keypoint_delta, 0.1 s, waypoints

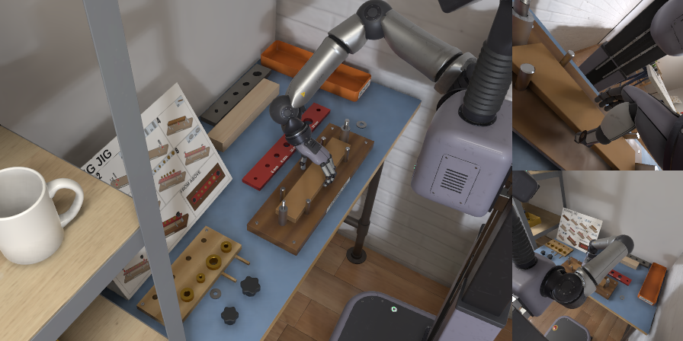R 158 1062 958, 0 100 0, 85 0 -53, 62, tips 13 1 104, 18 76 105, 3 76 105, -11 76 102. Base. Camera 1113, 0 74 67, 100 0 0

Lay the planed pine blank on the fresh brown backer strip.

R490480510488500495512500505t500497500i500504500m500505500r500504500 B500499500
